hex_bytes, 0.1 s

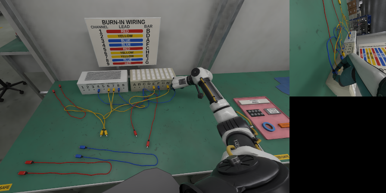R 212 554 610, -6 80 59, -99 1 -12, 0, tips 16 36 124, 18 58 125, 6 45 63, -10 43 56, -22 41 51. Base. Head -25 44. Camera 1435, 1 73 69, 100 -2 0

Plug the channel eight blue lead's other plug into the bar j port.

8047FA812806802812FFF800800800800800800800800800800800800800800800800800800800800
